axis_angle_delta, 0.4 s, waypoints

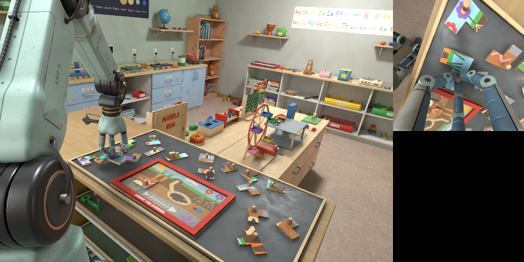R 297 -393 63, 1 0 -100, 0 -100 0, 6, tips 0 -12 145, 10 5 145, -9 5 145. Base. Camera -388 97 511, 53 -76 -39, -80 -60 8

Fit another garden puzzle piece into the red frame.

position: -4.7 -2.4 2.1; rotation: 0.10 0.07 -0.99 2.1; gripper: 0.0; thumb: 0.0 1.1 -0.6; index: -1.4 -0.7 -0.9; middle: 1.4 -0.8 -0.9
base: 0.0 0.0 0.0
